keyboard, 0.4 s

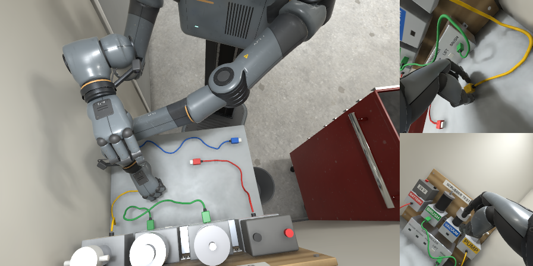R -137 446 122, 23 81 -54, 31 -59 -75, 7, tips 17 30 124, 25 63 125, 6 44 75, -13 40 67. L -158 773 103, 25 96 8, -43 4 90, 17, tips 17 -24 124, 26 -70 125, 6 -44 75, -13 -40 67. Base. Camera 792, -1 93 37, 100 1 0

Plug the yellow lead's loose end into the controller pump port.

L> x13 thumb 0 -6 0 index -1 6 0
